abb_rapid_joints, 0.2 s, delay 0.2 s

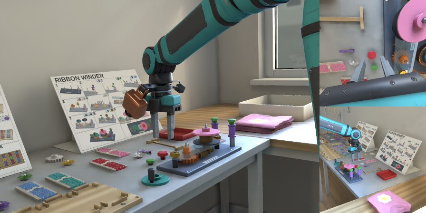R joints 14 3 107 0 70 -116, 657 -143 79, 0 0 -100, -98 -22 0, 43. Camera -60 538 311, 72 -68 -15, -69 -72 -6
MoveAbsJ [13.6,3.3,106.8,0.2,69.5,-116.2], vmax, fine, tool0;
g_MoveTo 42.7;

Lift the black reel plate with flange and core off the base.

MoveAbsJ [21.7,-1.7,107.2,-0.1,74.3,-118.6], vmax, fine, tool0;
g_MoveTo 98.4;
